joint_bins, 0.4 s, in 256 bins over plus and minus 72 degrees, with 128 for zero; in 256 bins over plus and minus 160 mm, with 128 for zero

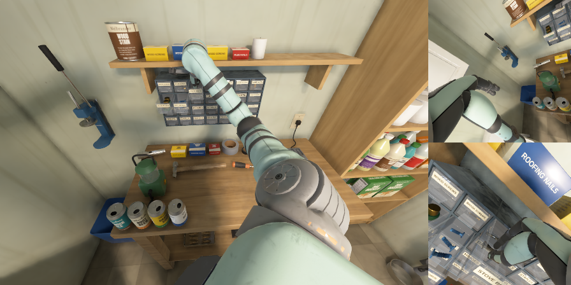R joints 48 55 1 92 67 -133 95, 528 -499 435, 20 -13 -97, 61 -76 23, 1, tips 13 31 105, 13 51 105, 6 37 57. L joints 144 47 -73 101 -110 121 -134, 281 -9 626, 0 0 -100, -100 0 0, 81, tips 13 10 103, 18 -89 104, 3 -89 105. Torso joints 430. Camera 50 -66 672, 50 -58 -65, -76 -65 0

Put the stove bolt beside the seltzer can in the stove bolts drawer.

128 128 128 128 128 128 128 13 128 125 128 128 129 128 128 128 129 128 128 128 128 128 128 128 255 128 128 128 128 128 128 128 128 128 128
